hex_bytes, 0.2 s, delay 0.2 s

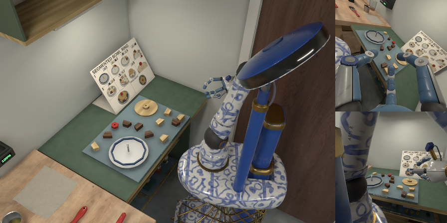R 198 1107 1261, -94 28 -17, -17 4 99, 43, tips 0 -42 147, 20 11 147, -20 12 147. Base. Camera 1380, 0 70 71, 100 1 0

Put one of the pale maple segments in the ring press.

719863921820631B80B33800800800800800800800800800800800800
